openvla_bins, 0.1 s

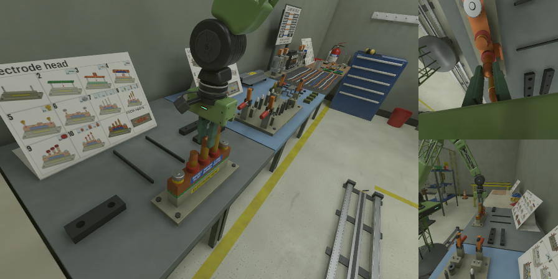R -10 14 525, -12 83 55, -79 -42 46, 19. Base. Camera 446, 12 -83 -55

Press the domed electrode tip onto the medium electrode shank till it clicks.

128 128 128 128 128 128 84 128 128 128
